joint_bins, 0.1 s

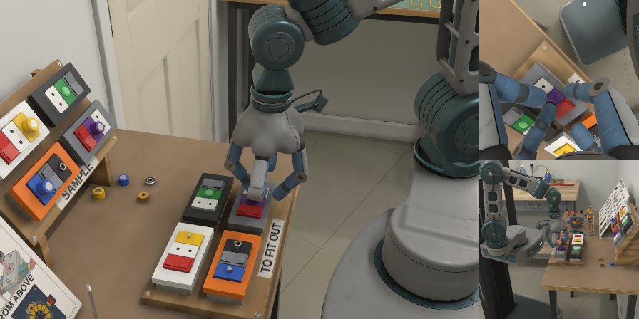R joints 80 -115 -1 125 1 54 -73, 332 1 929, 2 1 -100, -30 95 0, 48, tips 0 -33 129, 22 0 158, 0 34 127, -18 0 155. Torso joints 549. Base. Camera 37 584 1453, 41 -70 -58, -86 -51 0

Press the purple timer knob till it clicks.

128 128 128 128 128 128 128 76 128 128 128 128 128 128 128 128 128 128 128 128 128 128 128 128
